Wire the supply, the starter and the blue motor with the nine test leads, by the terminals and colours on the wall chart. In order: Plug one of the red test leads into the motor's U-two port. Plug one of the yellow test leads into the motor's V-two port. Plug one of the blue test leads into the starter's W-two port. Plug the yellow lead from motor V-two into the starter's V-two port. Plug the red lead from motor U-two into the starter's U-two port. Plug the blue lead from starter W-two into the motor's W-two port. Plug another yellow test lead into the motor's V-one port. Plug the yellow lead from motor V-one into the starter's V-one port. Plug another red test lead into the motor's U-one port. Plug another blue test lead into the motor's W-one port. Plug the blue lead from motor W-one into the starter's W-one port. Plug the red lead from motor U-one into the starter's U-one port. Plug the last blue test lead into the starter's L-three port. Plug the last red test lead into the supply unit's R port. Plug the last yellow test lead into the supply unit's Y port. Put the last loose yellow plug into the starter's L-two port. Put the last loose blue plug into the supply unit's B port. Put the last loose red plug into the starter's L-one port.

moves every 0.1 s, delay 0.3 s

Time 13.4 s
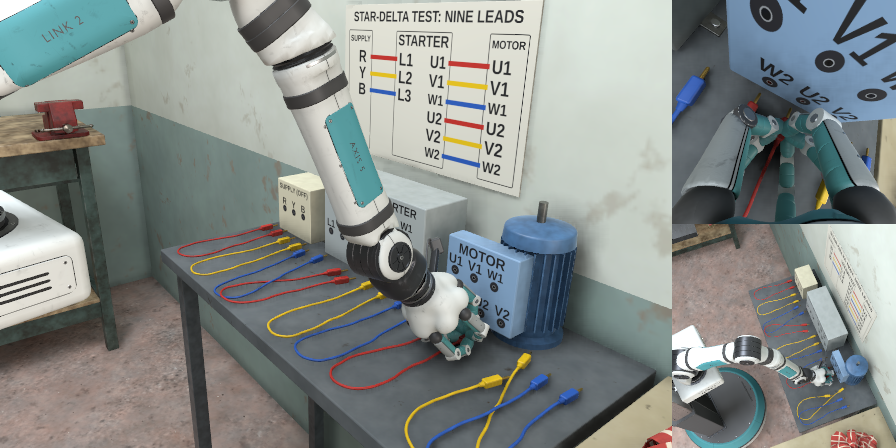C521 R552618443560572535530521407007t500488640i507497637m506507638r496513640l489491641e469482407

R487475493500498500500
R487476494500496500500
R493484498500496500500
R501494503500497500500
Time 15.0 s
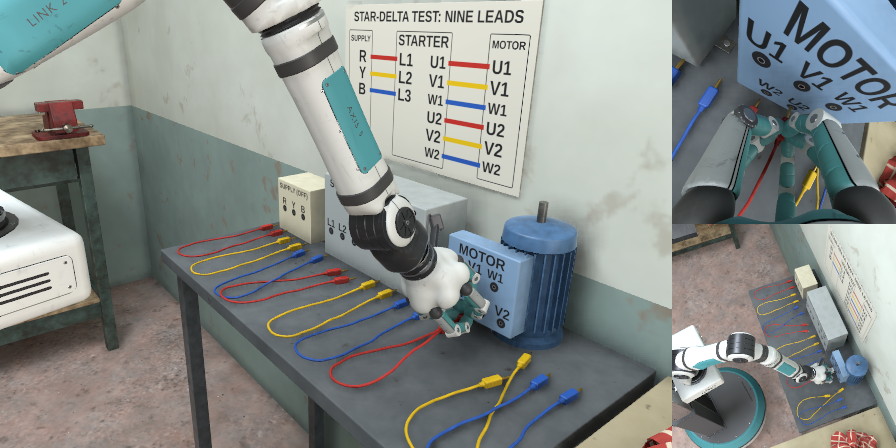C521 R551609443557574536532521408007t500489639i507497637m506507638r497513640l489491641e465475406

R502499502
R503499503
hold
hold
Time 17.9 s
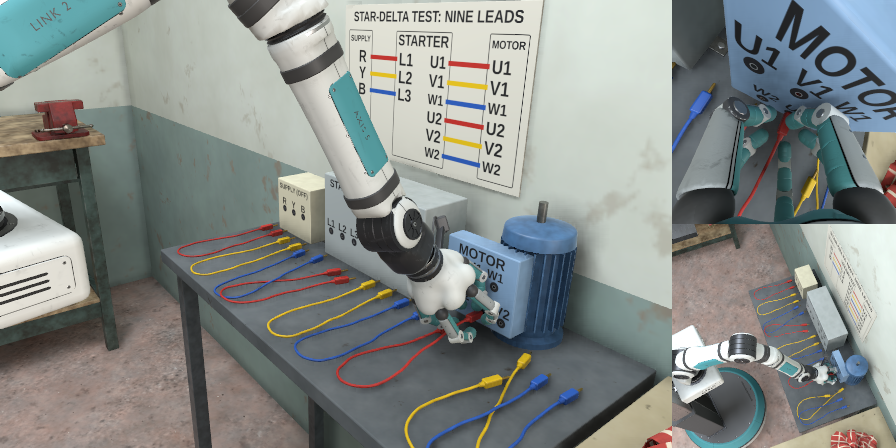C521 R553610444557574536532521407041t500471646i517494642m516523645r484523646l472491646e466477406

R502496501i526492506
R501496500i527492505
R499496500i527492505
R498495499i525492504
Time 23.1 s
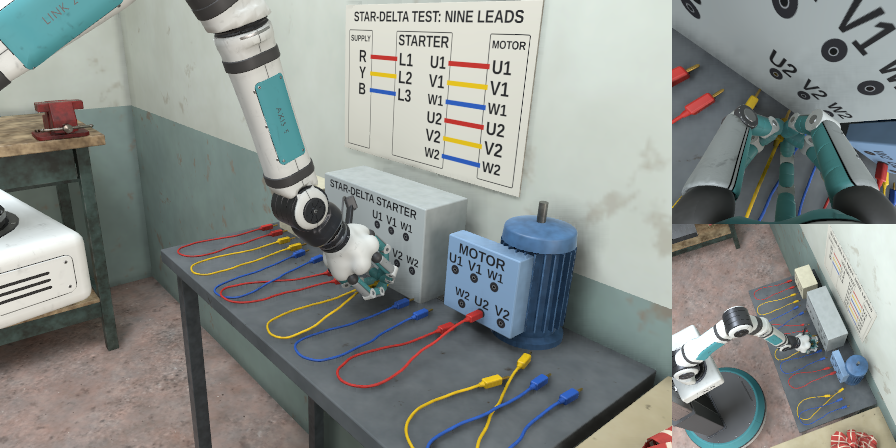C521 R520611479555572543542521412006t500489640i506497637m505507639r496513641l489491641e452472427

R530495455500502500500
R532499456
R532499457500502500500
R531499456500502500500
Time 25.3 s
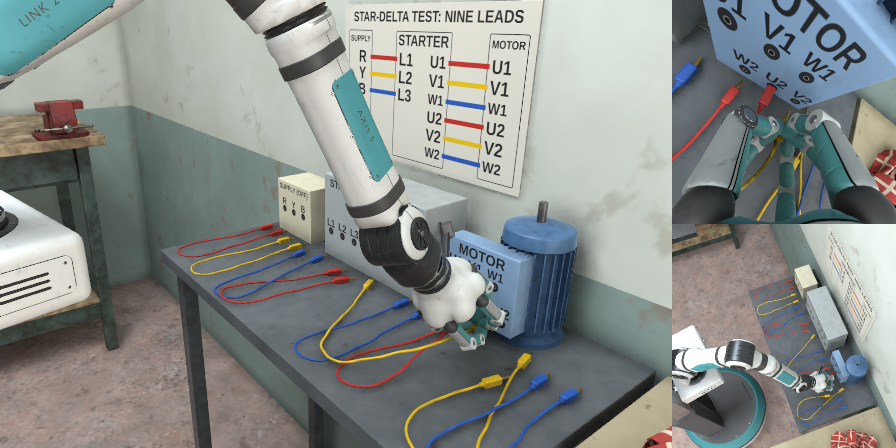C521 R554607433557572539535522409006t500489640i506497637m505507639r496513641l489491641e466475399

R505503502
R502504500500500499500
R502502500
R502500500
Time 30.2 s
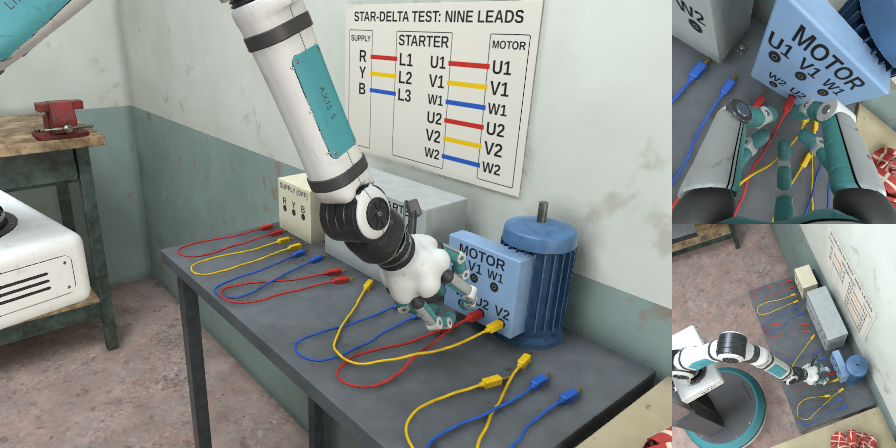C521 R541601441559570540536522409036t500474646i527491647m516521646r485521646l474492646e459467402

R479509546499499501500
R488515545499498501500
R495520536
R500521521
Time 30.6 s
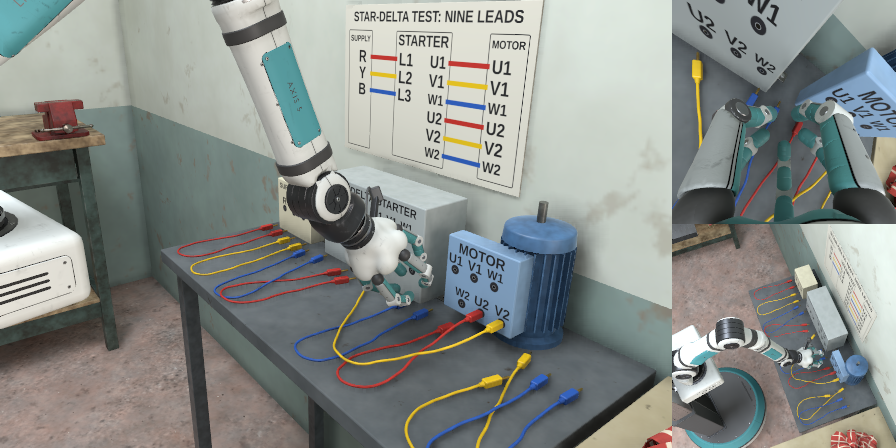C521 R529602461557571541538522410038t500473646i526492647m516521647r484522646l474491647e453465413

R502515508
R501506501
hold
hold
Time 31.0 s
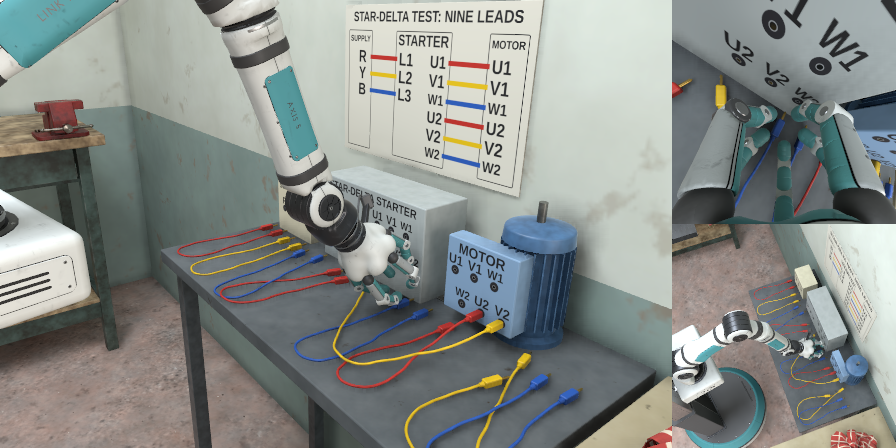C521 R527611474556572541539521410038t500473646i526492647m516521647r484522646l474491647e455474424

hold
hold
R501499499
hold
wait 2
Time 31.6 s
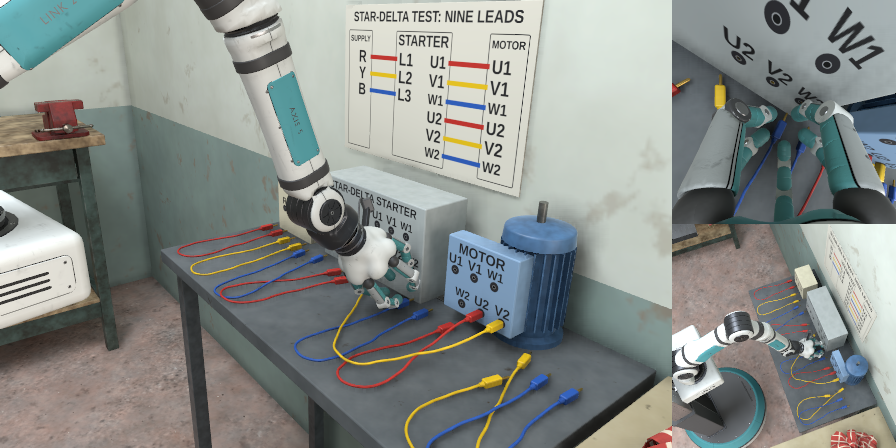C521 R527611474556572541539521410038t500473646i526492647m516521647r484522646l474491647e456474424

R502505499
R504511498
R505513499
R503510500t500501500i498500500m499499500r500499500l502501499
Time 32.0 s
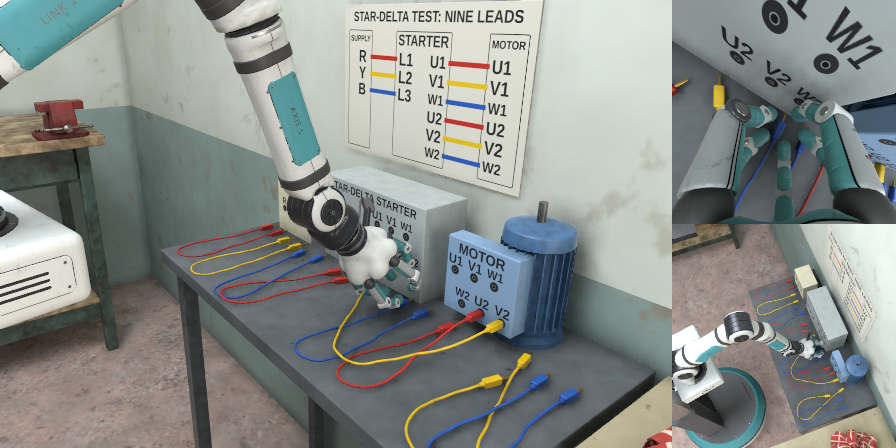C521 R528611474556572541539521410038t500473646i526492647m516521647r484522646l474491647e456474424

R501506500t500501500i499500500r500499500
Rt500506497i491503496m494492496r504493497l508504496
R500503500t500514493i480506489m487483489r510484491l519507490
R500503499t500517491i477507486m486481486r512482488l522508487
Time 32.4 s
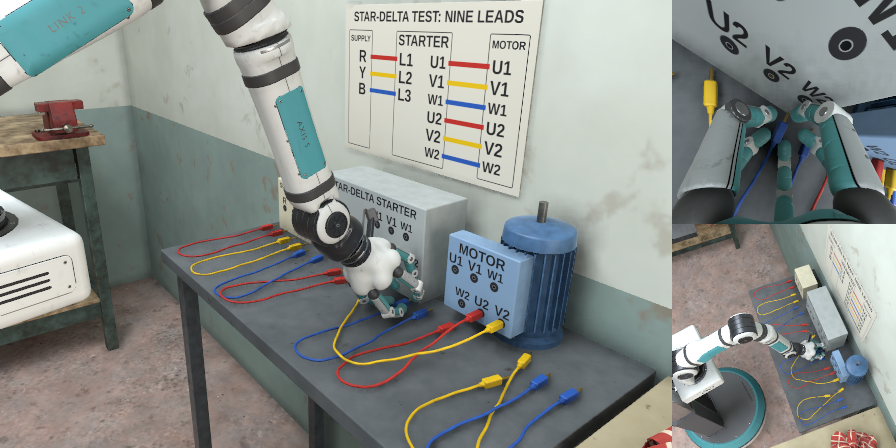C521 R529616474556572541539521410036t500473646i525492647m516521647r486521646l477491646e458478425

R500501499t500518490i476508483m485480483r514478483l525509483
Rt500511494i486506490m491487490r510481486l518511486
R501500500t500503499i496503498m496494496r504488493l511509493
Rt500497502i505500503m500500501r498495498l502507498
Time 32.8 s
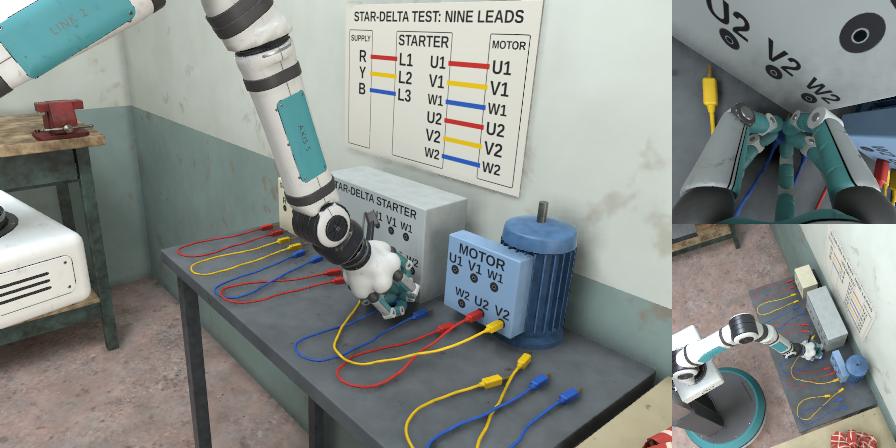C521 R529618474556572541539521410010t500486640i508496638m505508638r494514641l488491641e459479426

Rt500491505i513497507m504507505r493502503l494504503
R500496500t500490505i515497507m506509506r491504504l491503504
R497491497
R492485494t500505497i493503496m495494496r503491495l509506495
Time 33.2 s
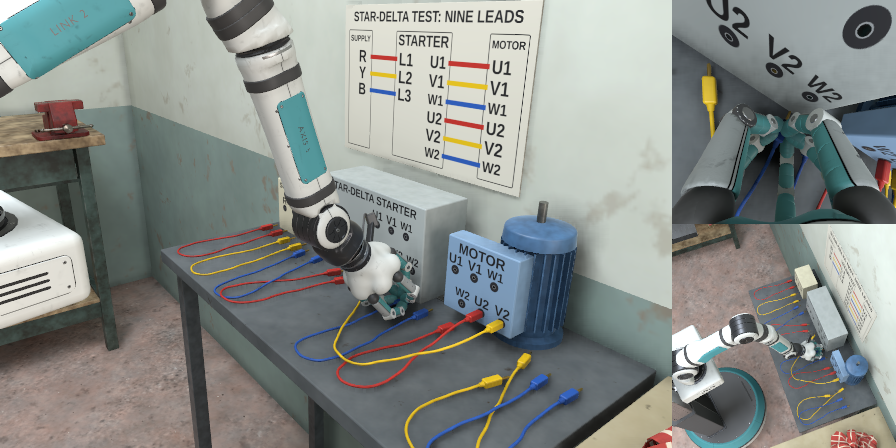C521 R529618474556572541539521410011t500485641i508496638m506509639r494514641l488492641e459480426

R488478492t500518489i477507484m486480484r514478483l524510483
R486474493500501500500t500523485i470509478m482475477r518473477l530511476
R487474496500503501500t500515490i480506484m488483484r513477481l523512480
R490478500500503501500t500506496i492504495m491489491r506484489l515512488
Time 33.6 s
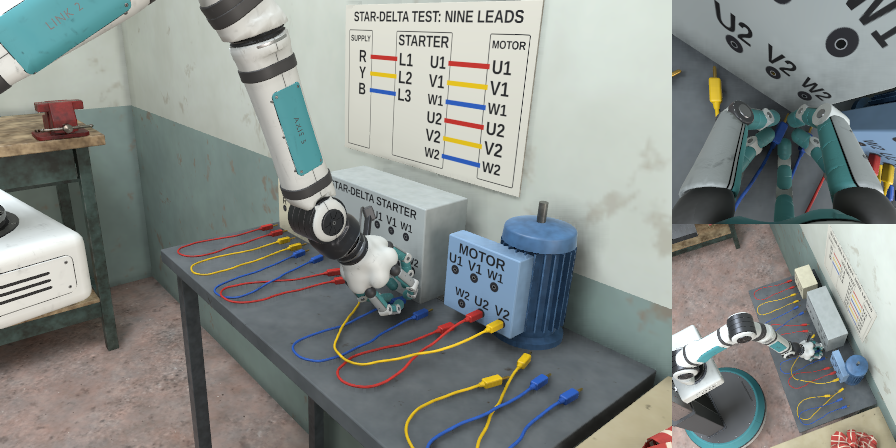C521 R527614473556572541539521410020t500481644i516495642m508512642r490517643l484493643e457477425

R497487505500502500500r506484489l515512488
R503495507t500511493i487505490m488484485r509479484l521514482
Ri486506489r510479483
R501499501
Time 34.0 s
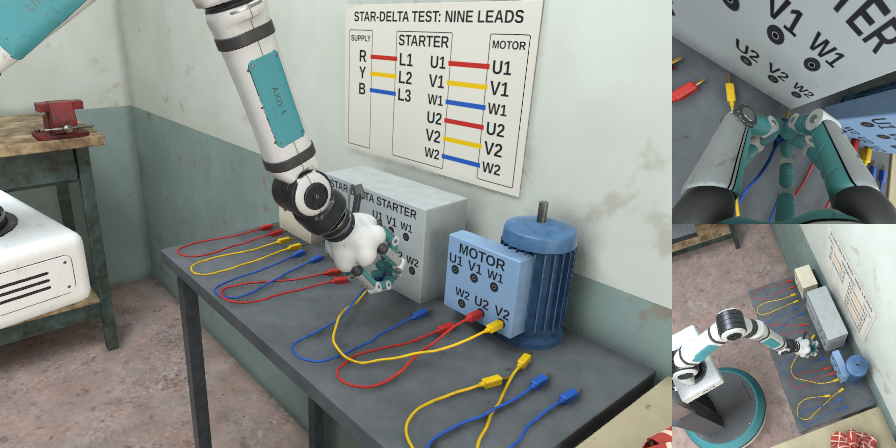C521 R522604472557572540536522409008t500488639i506497636m506508639r496513640l489491641e451467422

hold
hold
hold
R505499502502501498500
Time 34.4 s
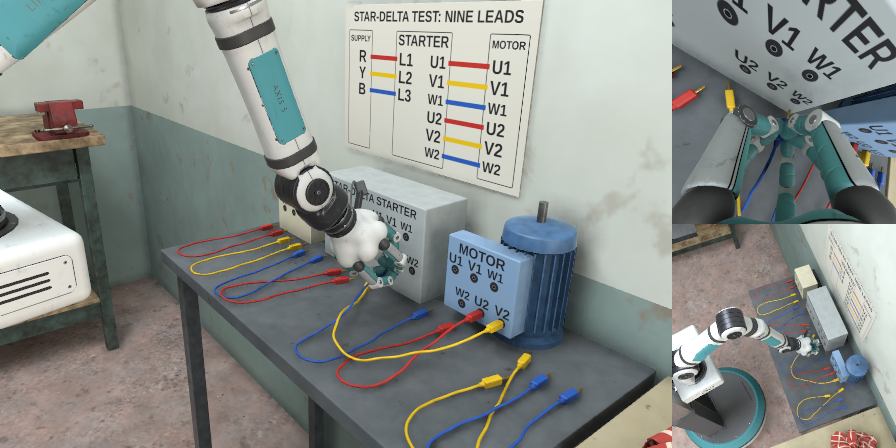C521 R524604473557572539535521409007t500488640i505497636m506507639r496513640l489491641e450467423

R510499505503502496500
R509502504503501497500
R505503501
R503503499
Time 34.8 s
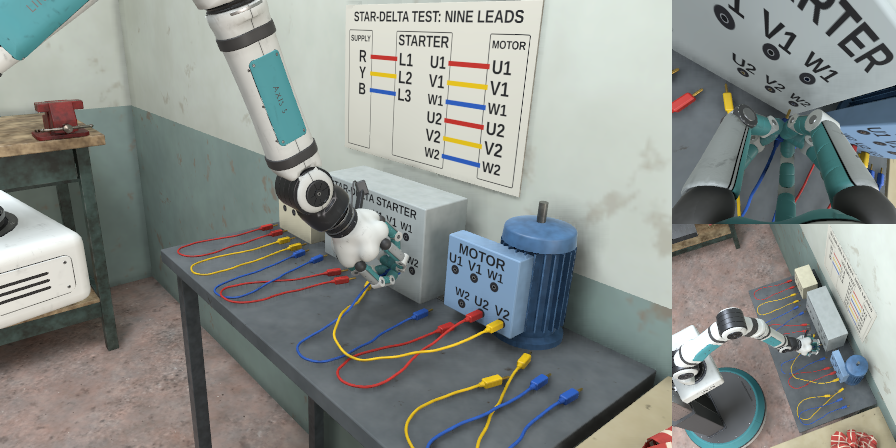C521 R525603474559570540535522409007t500488640i505497636m506507639r496513640l489491641e450468423

R502502499
R502501500
R502499501
R503499502
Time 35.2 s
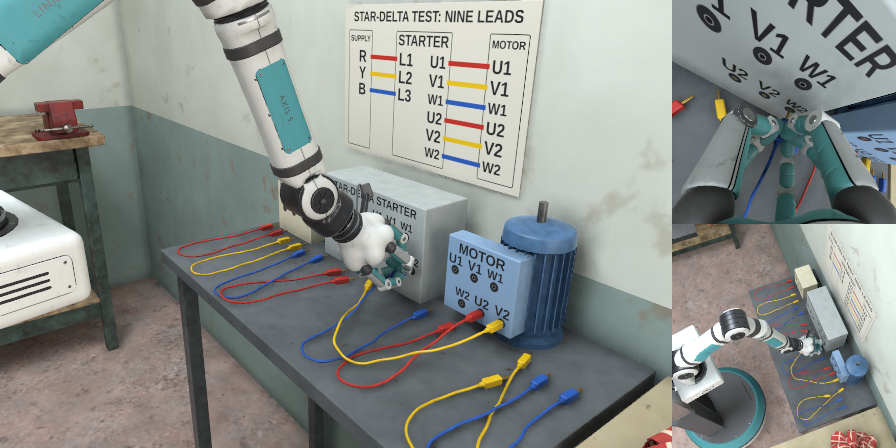C521 R528605475560569541535523409007t500488640i505497636m506507639r496513640l489491641e452470424

R503499502
hold
hold
R501499500
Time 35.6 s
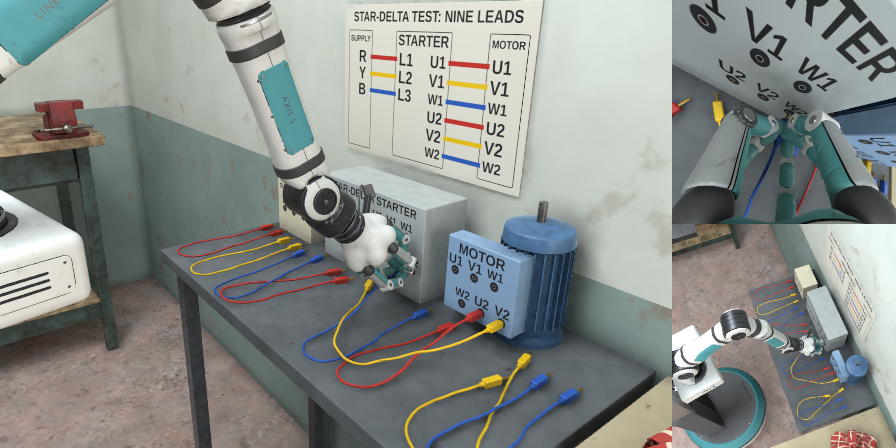C521 R529605476560569541535523409007t500488640i505497636m506507639r496513640l489491641e453471425

hold
R501499500
R504499502
R507499504
R508499505
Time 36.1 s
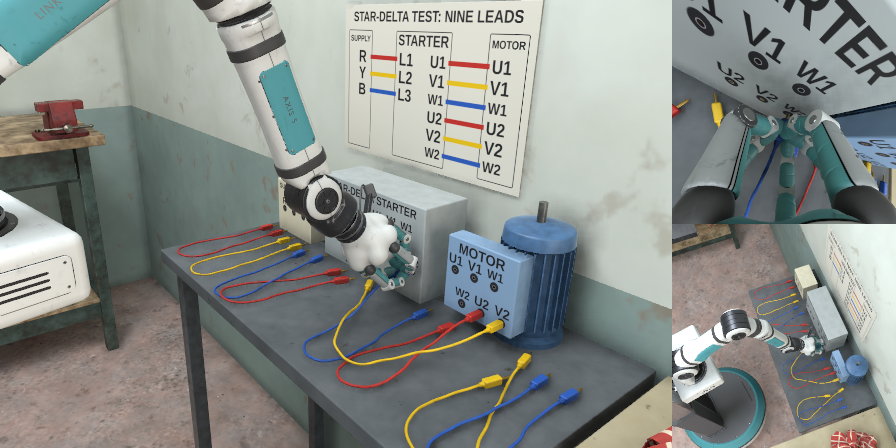C521 R529605476560569541535523409007t500488640i505497636m506507639r496513640l489491641e453471425

R509498506500500499500
R508499506
R505498503m489484485
R501498500
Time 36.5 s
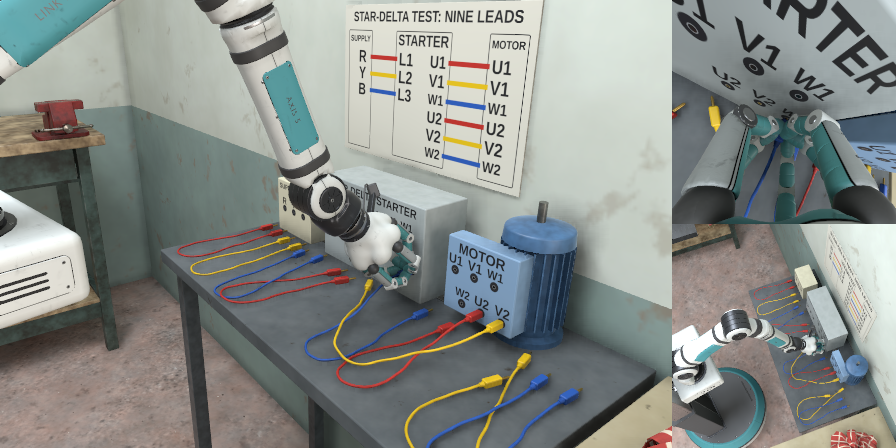C521 R531605477560569541535523409007t500488639i505497636m506508639r496513640l489491641e453472425

R498498498
R497498497
hold
hold
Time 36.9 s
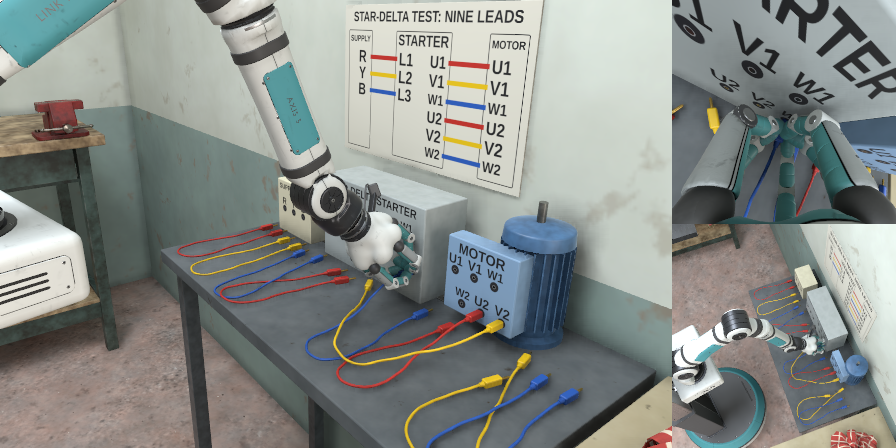C521 R531605478560569540535523409007t500488639i505498636m506508639r496513640l489491641e454472425

Rt500510493i488505490m489485485r510480484l521512482
Rt500504497i495503496m493491492r505487490l513509489
Rt500492503i511497505m504505502r495501501l497502500
Rt500483507i523494510m511516507r488511506l484498505
Rt500483506i523494510m511517507r487513506l482497506
Rt500488504i521495508r486513505l481498505
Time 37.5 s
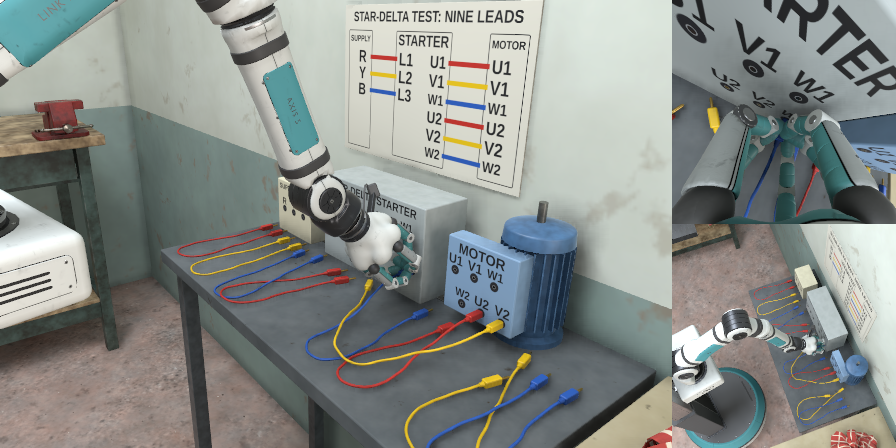C521 R531605478561568541535523409007t500488640i505497636m506507639r497513640l489491641e453472425

Ri519495506r493505502l491500502
Ri520494506l497502501
Ri521494506r500498500l501501500
R502497501i523493506
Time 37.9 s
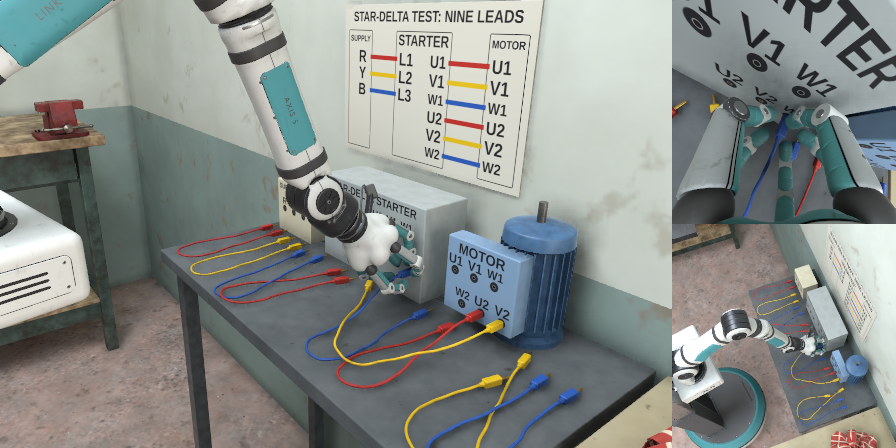C521 R529605477560569541535523409041t500471646i517494643m516522646r485525646l473489646e453472425

R501497500i524493506r501499500
R500497499i524493505
R499496498i523493505
R497495496i521493504
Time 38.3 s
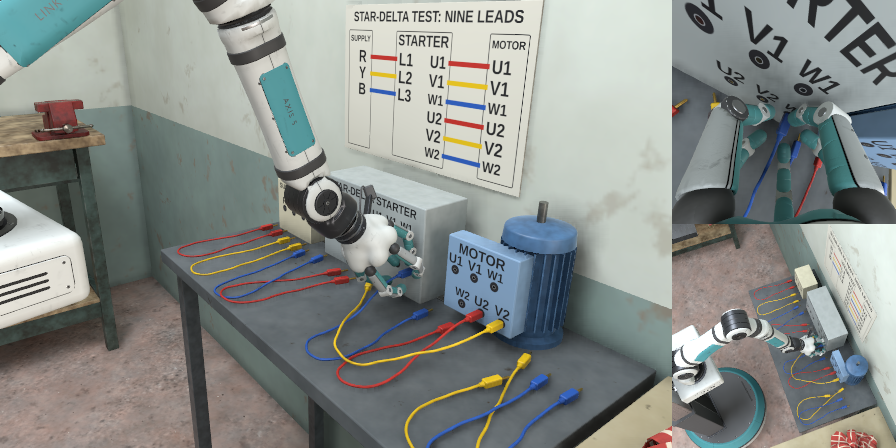C521 R529606476561568541535523409045t500469646i521493644m517525646r481525647l470490647e453472425

R495493495t500501500i507497502m500499500r501499500l502501500
R491487492t500504500i495501500m498497500r502497500l504502500
R487482491i492502499
R482482493498494502500i490503498
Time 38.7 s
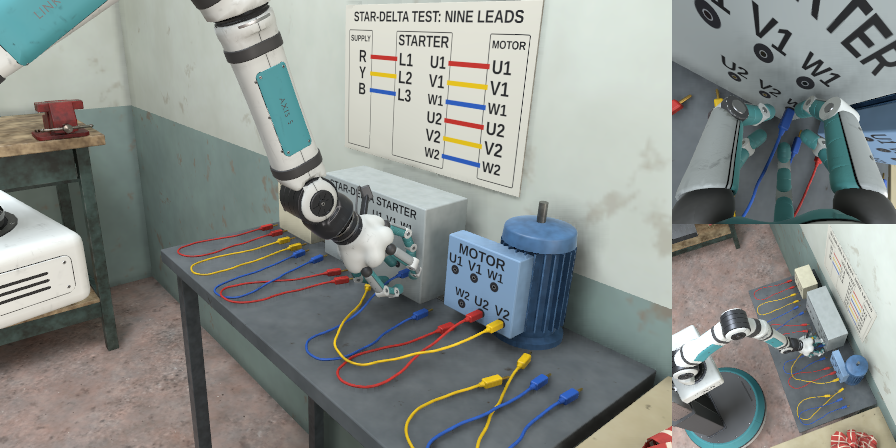C521 R527605475561568541535523409045t500469646i535489648m517525646r482525647l470490647e452470424

R478485499497488503500i494502498m499498499r502497499l503501499
R479490508497485503500i496501499m500499500r500499500l501500500
R481495516497484503500
R485501521496484504500
